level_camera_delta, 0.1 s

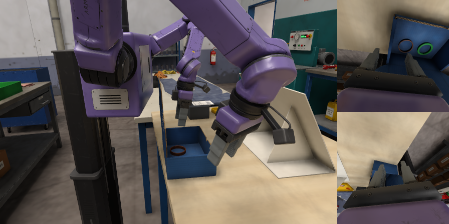R 110 239 421, -23 93 30, -78 0 -62, 44. L 37 296 803, -17 99 -2, 9 0 -100, 72. Base. Camera 413, -1 31 95, 100 4 0

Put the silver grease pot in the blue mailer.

R501500501500500500500 L549497577501500500500 B500500500
